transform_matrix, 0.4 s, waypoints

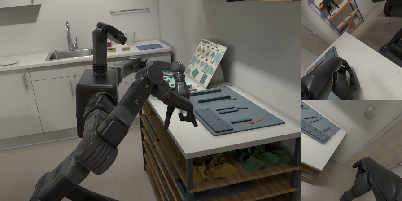R 340 -338 186, 0 1 -100, 100 0 0, 65, tips 15 -9 124, 15 99 126, 7 44 74, -10 40 66, -21 39 60. L 431 227 23, 0 0 -100, -1 100 0, 1, tips 18 -35 105, 19 -57 107, 6 -45 63, -10 -41 56, -22 -41 52. Base. Camera 181 -1267 645, 5 93 -36, 99 -9 -7
right matrix: 0.000 1.000 -0.003 0.340 1.000 0.000 0.006 -0.338 0.006 -0.003 -1.000 0.186; gripper: 0.065; thumb: 0.015 -0.009 0.124; index: 0.015 0.099 0.126; middle: 0.007 0.044 0.074; ring: -0.010 0.040 0.066; little: -0.021 0.039 0.060
left matrix: -1.000 -0.015 -0.005 0.431 -0.015 1.000 -0.003 0.227 0.005 -0.003 -1.000 0.023; gripper: 0.001; thumb: 0.018 -0.035 0.105; index: 0.019 -0.057 0.107; middle: 0.006 -0.045 0.063; ring: -0.010 -0.041 0.056; little: -0.022 -0.041 0.052
base: 0.000 0.000 0.000

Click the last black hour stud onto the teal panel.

right matrix: 0.000 1.000 -0.002 0.340 1.000 0.000 0.005 -0.338 0.005 -0.002 -1.000 0.186; index: 0.015 0.103 0.125; ring: -0.010 0.040 0.065
left matrix: -1.000 -0.019 -0.005 0.431 -0.019 1.000 -0.002 0.229 0.005 -0.002 -1.000 0.030; gripper: 0.000; thumb: 0.019 -0.041 0.102; index: 0.020 -0.050 0.104; middle: 0.006 -0.045 0.062; ring: -0.010 -0.043 0.056; little: -0.022 -0.042 0.051
